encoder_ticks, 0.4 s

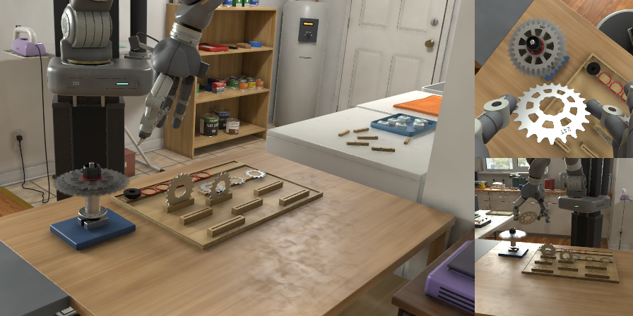R joints -19 33 3 90 -42 79 -151, 609 128 237, -2 -31 -95, -93 35 -9, 96, tips 0 -63 176, 30 101 174, 0 56 178, -30 94 177. Torso joints 786. Base. Camera 1655 -3 529, -91 27 -32, 26 96 7
1831,2418,2077,3067,1575,2951,334,96,0,-63,176,30,101,174,0,56,178,-30,94,177,786,0,0,2048

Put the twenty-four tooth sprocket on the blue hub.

1742,2389,2015,3141,1330,2982,274,81,0,-53,176,30,101,174,0,40,177,-30,94,177,786,0,0,2048
